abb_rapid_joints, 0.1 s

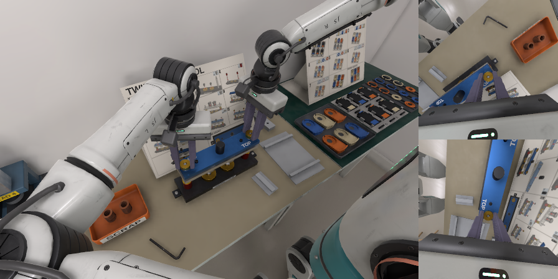R joints 124 1 -131 90 -49 58 152, 444 -5 144, 0 0 -100, 100 4 0, 27. L joints 88 48 -85 105 -91 94 -152, 450 220 144, 0 0 -100, 49 87 0, 27. Torso joints 364. Base. Camera 157 343 605, 54 -37 -76, -54 -84 2
T_ROB_R: MoveAbsJ [124.0,1.1,-130.7,90.0,-48.8,57.8,151.5], vmax, fine, tool0;
T_ROB_R: g_MoveTo 26.9;
T_ROB_L: MoveAbsJ [87.7,48.4,-84.6,105.5,-90.5,94.1,-152.2], vmax, fine, tool0;
T_ROB_L: g_MoveTo 26.9;
Set_torso [364.0];
Set_base [0.0,0.0,0.0];

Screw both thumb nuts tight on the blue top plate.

T_ROB_R: MoveAbsJ [124.0,1.0,-130.6,90.1,-48.8,57.7,151.5], vmax, fine, tool0;
T_ROB_R: g_MoveTo 38.9;
T_ROB_L: MoveAbsJ [87.8,48.3,-84.6,105.5,-90.5,94.1,-152.1], vmax, fine, tool0;
T_ROB_L: g_MoveTo 38.9;
Set_base [0.1,0.1,0.0];
